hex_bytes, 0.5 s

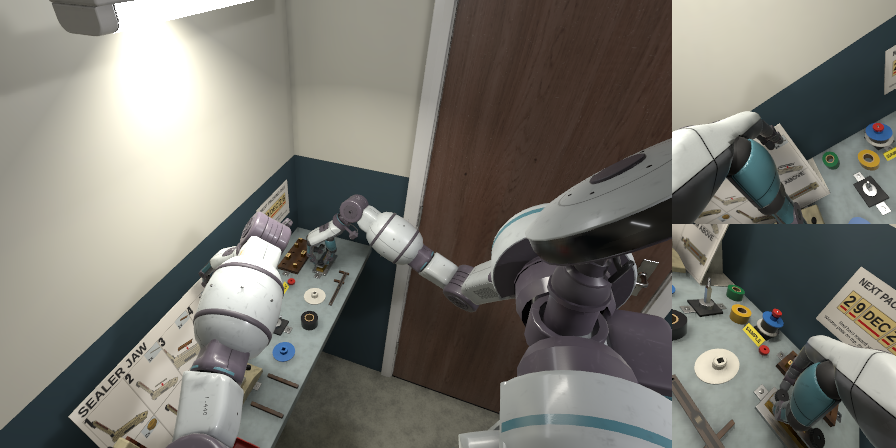R -45 969 1063, 0 100 0, -100 0 3, 7, tips 22 38 153, 24 77 155, 8 54 90. L -243 734 693, 0 100 0, 94 0 -34, 119, tips 21 14 152, 30 -130 154, 6 -130 154. Base. Camera 1884, 1 60 80, 100 -1 0

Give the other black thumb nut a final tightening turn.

8037F080C8177F1D9BFFF7F88117F98037F47F98018087B4800800800800800800000800800800800800800800800800800800800
